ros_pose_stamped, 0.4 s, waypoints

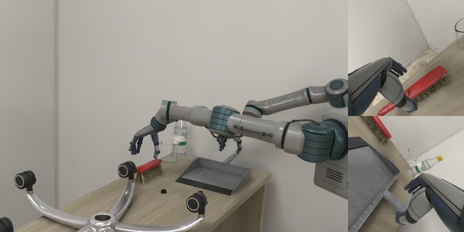R 710 -6 99, 11 -21 -97, 87 49 -1, 62, tips 15 9 122, 21 87 123, 4 86 123, -12 85 119, -28 86 105. L 765 375 112, -1 0 -100, -89 -46 0, 74, tips 15 -3 122, 21 -92 122, 4 -92 123, -12 -93 120, -28 -94 102. Camera -842 1262 706, 82 -52 -23, -52 -85 5
right_pose: {position: {x: 0.7099, y: -0.0065, z: 0.0990}, orientation: {x: 0.503, y: 0.856, z: -0.064, w: 0.100}}
right_gripper: {position: 0.0618}
right_thumb: {thumb_x: 0.0152, thumb_y: 0.0095, thumb_z: 0.1221}
right_index: {index_x: 0.0212, index_y: 0.0867, index_z: 0.1231}
right_middle: {middle_x: 0.0041, middle_y: 0.0858, middle_z: 0.1229}
right_ring: {ring_x: -0.0123, ring_y: 0.0855, ring_z: 0.1192}
right_little: {little_x: -0.0276, little_y: 0.0864, little_z: 0.1049}
left_pose: {position: {x: 0.7650, y: 0.3751, z: 0.1122}, orientation: {x: 0.856, y: -0.518, z: -0.003, w: 0.000}}
left_gripper: {position: 0.0745}
left_thumb: {thumb_x: 0.0151, thumb_y: -0.0027, thumb_z: 0.1219}
left_index: {index_x: 0.0212, index_y: -0.0919, index_z: 0.1222}
left_middle: {middle_x: 0.0041, middle_y: -0.0925, middle_z: 0.1229}
left_ring: {ring_x: -0.0125, ring_y: -0.0927, ring_z: 0.1199}
left_little: {little_x: -0.0281, little_y: -0.0945, little_z: 0.1020}

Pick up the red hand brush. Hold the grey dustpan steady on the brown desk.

right_pose: {position: {x: 0.7120, y: -0.0021, z: 0.0496}, orientation: {x: 0.499, y: 0.858, z: -0.064, w: 0.101}}
right_gripper: {position: 0.0521}
right_thumb: {thumb_x: 0.0153, thumb_y: 0.0151, thumb_z: 0.1222}
right_index: {index_x: 0.0212, index_y: 0.0808, index_z: 0.1231}
right_middle: {middle_x: 0.0041, middle_y: 0.0808, middle_z: 0.1229}
right_ring: {ring_x: -0.0124, ring_y: 0.0805, ring_z: 0.1192}
right_little: {little_x: -0.0277, little_y: 0.0823, little_z: 0.1065}
left_pose: {position: {x: 0.7704, y: 0.3707, z: 0.0619}, orientation: {x: 0.853, y: -0.521, z: -0.003, w: 0.000}}
left_gripper: {position: 0.0623}
left_thumb: {thumb_x: 0.0152, thumb_y: -0.0078, thumb_z: 0.1219}
left_index: {index_x: 0.0212, index_y: -0.0850, index_z: 0.1232}
left_middle: {middle_x: 0.0041, middle_y: -0.0853, middle_z: 0.1229}
left_ring: {ring_x: -0.0124, ring_y: -0.0851, ring_z: 0.1199}
left_little: {little_x: -0.0281, little_y: -0.0861, little_z: 0.1046}
